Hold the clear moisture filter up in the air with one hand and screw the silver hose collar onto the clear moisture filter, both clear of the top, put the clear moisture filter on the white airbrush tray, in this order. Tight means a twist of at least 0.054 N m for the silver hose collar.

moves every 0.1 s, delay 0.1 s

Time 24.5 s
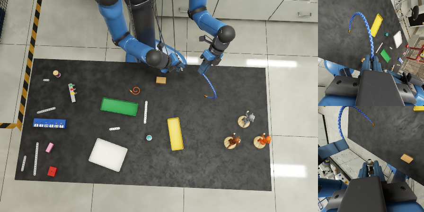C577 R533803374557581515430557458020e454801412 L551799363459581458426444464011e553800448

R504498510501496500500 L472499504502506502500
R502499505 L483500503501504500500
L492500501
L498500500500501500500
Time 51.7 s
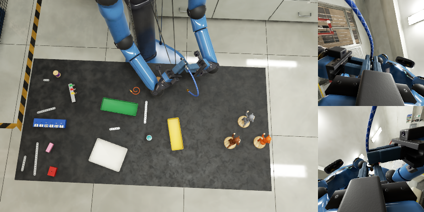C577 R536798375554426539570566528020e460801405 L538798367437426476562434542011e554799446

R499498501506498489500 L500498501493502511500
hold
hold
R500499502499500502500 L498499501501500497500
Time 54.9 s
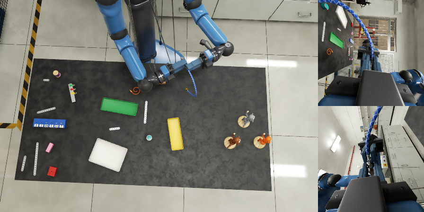C577 R537799376585480549524597499020e451801418 L538798367412481456512403520011e550801461

R499497500520495465500 L500498500480504536500
R499497500519495466500 L500498500481504534500
R499497499517495471500 L501497500484504529500
R499497499513496477500 L500498500487503523500
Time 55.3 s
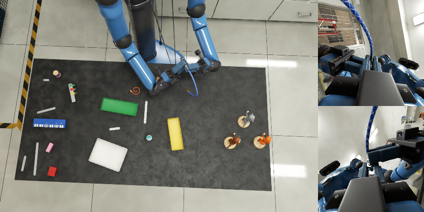C577 R536798375557429541567569526020e459801406 L538798367434429474559430541011e554800448

R499498500508498485500 L500498500491502515514
R499499501504499493500 L499498501496501506500
R499499502501499499500 L499498501498500501500
hold
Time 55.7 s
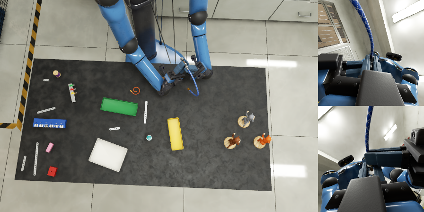C577 R536797375545418536576556533020e464800402 L538798367445419481569443545015e554798441

L499500501
hold
R501500500496501506500 L500500499504499494500
R502501500490502516500 L499500499510498483500
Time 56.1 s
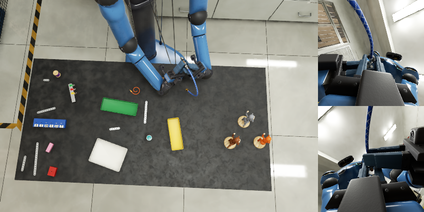C577 R536797375549421537573560531020e462800403 L538797367442421480566440544025e554798442

R502501502486503525500 L499501501514497474500
R501501503483504531500 L498501502516496469500
R501502502481505533500 L498501501518495466500
R501503501480506536500 L499501500520494464500
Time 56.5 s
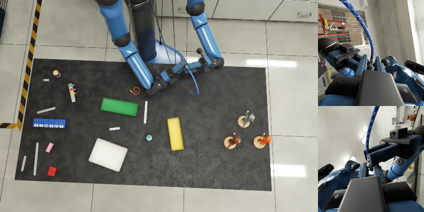C577 R537798376578461549540591509020e453801414 L537798367416461461529409529025e551801458

R501504500479506539500 L500502499522494461500
R501505499477505541500 L500503498523495459500
R501505498477505541500 L501502499523495458500
R499504498477506541500 L502502500522494458500
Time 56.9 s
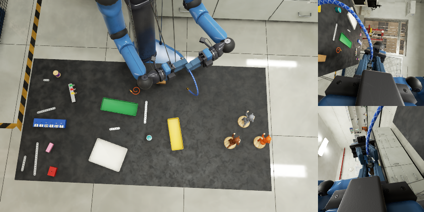C577 R537800376587522545487597479020e450801420 L537799367415522452475403500025e549801463

R498503497478506539500 L503502500521494460500
R498502497481505534500 L502501500519495466500
R498501497485504527500 L502500500515496473482
R498500498491503516500 L502500500508497484500
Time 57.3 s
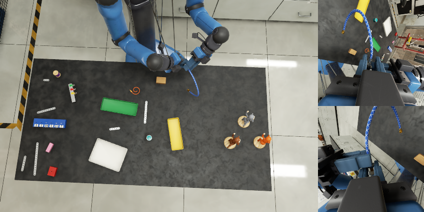C577 R536802375559578521434561456020e456801410 L538799367450578463427439469025e551800452

hold
hold
hold
hold
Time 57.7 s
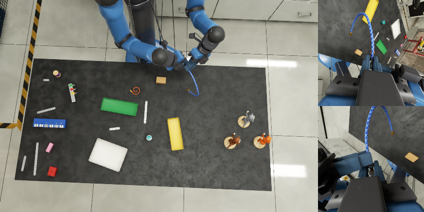C577 R536801375555581518431557455020e458801409 L538799367455581464425443467011e551800450

R500500500501499498500 L500500500500501502500
R501500500505498491500 L499500499495502509496
R502499501510497482500 L499500499490503518500
R502498503515496473500 L498499500485504527500
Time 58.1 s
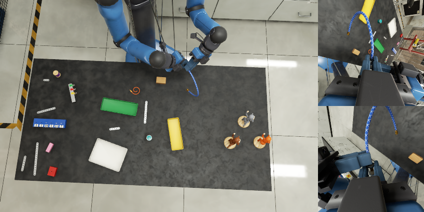C577 R537802375566571526441570459020e454801412 L538800367442571460433431474011e551801455

R502497503517495468500 L498498500482504532500
R502496503519495465500 L497497500481504534500
R502496502520495464500 L498497499480505536500
R502496501520496464500 L498498499480505537500
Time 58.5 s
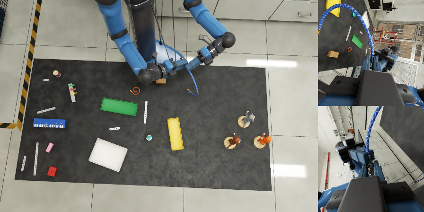C577 R537800376587519546489597480020e450801419 L538799367414520452477403501011e549801463

R502496500520496464500 L500498499480504536500
R501496500520495463500 L500498499480504536500
R499496500520495464500 L500498500480505536500
R498496500519495466500 L500498500481505535500
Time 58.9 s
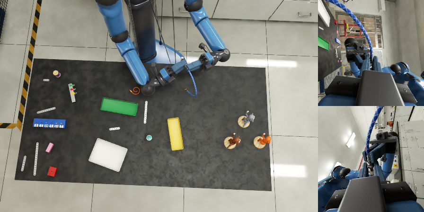C577 R537799376580465549537593506020e451801416 L538798367415465459525407527012e550801461

R498497499518495468500 L500498500482505532500
R499498499515496472500 L500498500485504527500
R499498499512497479500 L500498500488503521500
R500499500506498489500 L500498501493501511500
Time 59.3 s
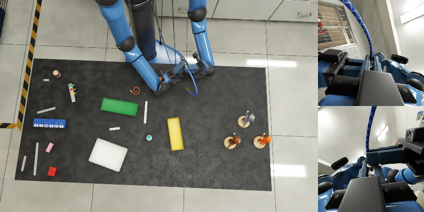C577 R536798375551423538572562529020e460801405 L538798367440423478565437543012e554799445

hold
hold
hold
hold
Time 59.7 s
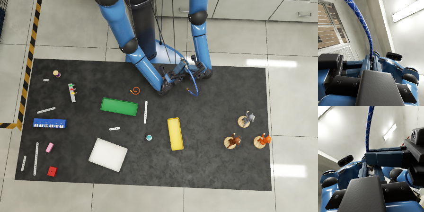C577 R536797375545419537576557532020e464800402 L538798367445419481568443546011e554798440

hold
hold
R500500500
hold
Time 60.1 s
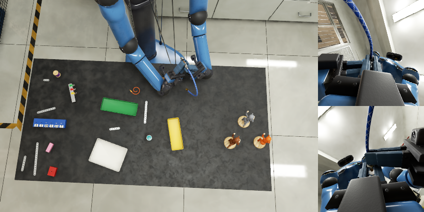C577 R536797375546419536576557532020e464800402 L539798367445419481568443545011e554798440

hold
hold
hold
hold
L500499500500500500523
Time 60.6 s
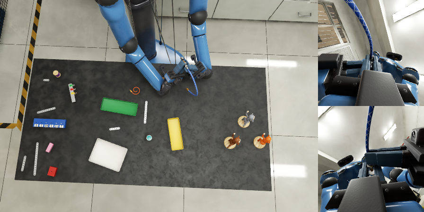C577 R536797375546419537576557532020e464800402 L538798367445419481568443545011e554798440

hold
hold
L499500500
hold
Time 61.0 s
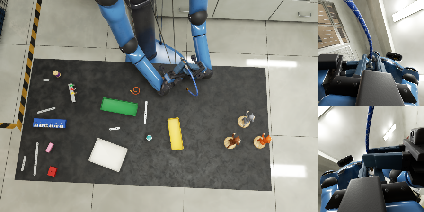C577 R536797375546419536575557532020e464800402 L538797367445419481568443545034e554798440

hold
R500499500499500501500 L501501501501500498500
R500499501497500505500 L504503502503500494500
R500500502494500510500 L508506504505499489500
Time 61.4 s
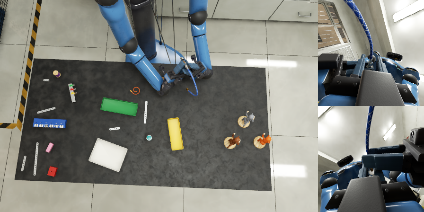C577 R536797375547420537574559531020e462800403 L539798367443420480567441545034e555798442

R501500502491501515500 L512508507507498485500
R503500502488502519500 L519509509509498481500
R504500499486503521500 L527509511511496479500
R507501490482505522500 L537505512511492479500
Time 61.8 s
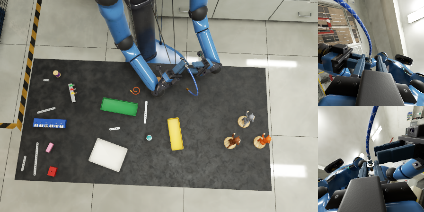C577 R537797376566441547557580520020e456801409 L546802370425440470548421538034e556800451

R512506476476506522500 L548497511508488480500
R514510461471507522500 L555490509506485482500
R511511447470508522500 L556485510505483485500
R505510440471509521500 L552483512504483487500
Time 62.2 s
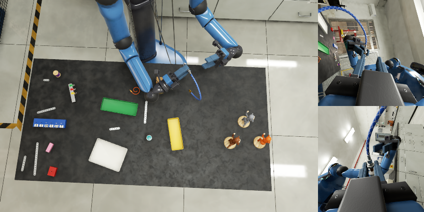C577 R542801363584486553527594481020e459800401 L567800375420469449515407533034e556801458

R497508437473510519500 L545483513503484489500
R490507437475510517500 L537485514503486492500
R484508439478509515500 L528487513502489494500
R479508440480508515500 L521490511501491495500
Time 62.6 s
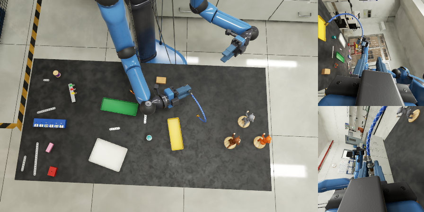C577 R539804335588529537496583444020e462797386 L587793381431484430493404528034e557801460

R474508441481506515500 L517492509501493496500
R470508443482505514500 L515494507502494497500
R466507446484504514500 L513495506502495497500
R462506449485503514500 L510495506501495497500
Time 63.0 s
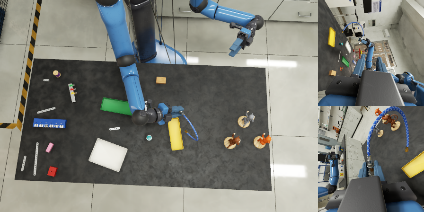C577 R529807312582553520477564427020e462793376 L593790384437490423485404525034e557801461

R458505452486502515500 L509495506501496498500
R455503455487501515500 L507496506501497498500
R452502458489501515500 L507497505500497498500
R450501461490500515500 L506497504500497499500
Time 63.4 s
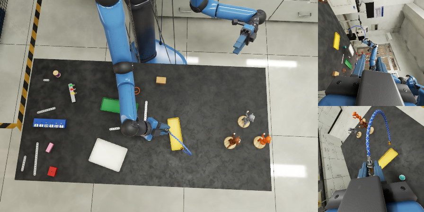C577 R507809288567574502461538416020e458785362 L598788387442494419479405522034e557801461

R448500464491499515500 L505497504501497499500
R446498468493498516500 L504498503501498499500
R443497472495498516500 L503498503500498499500
R441495475496498515500 L503498503
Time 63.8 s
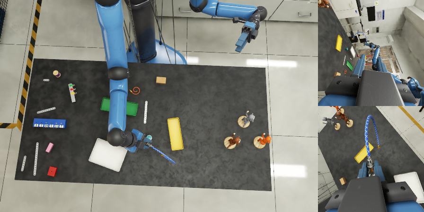C577 R483809272548588493455517412020e453778352 L600788389445495416477405520034e557801462

R441494480497497515500 L503499502501499499500
R440493483498496515500 L503499502501499499500
R439492487500496515500 L502498502500499500500
R439490491501496514500 L501498502500499500500
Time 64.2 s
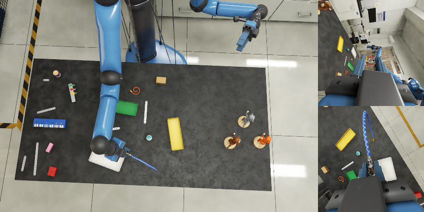C577 R456806263527596491457504410020e446769344 L602787389447497415475405519034e557801462

R439488495502495514500
R442487498504495513500 L500500501
R450488501504496511500
R460490502504496508500
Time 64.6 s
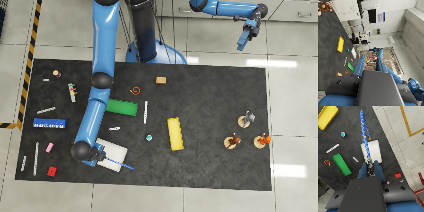C577 R429800261508600496462499408020e438761339 L602787390448497415475405519034e557801462

R471493503503497506500 L501500500
R482495503502498504500
R492498502
hold
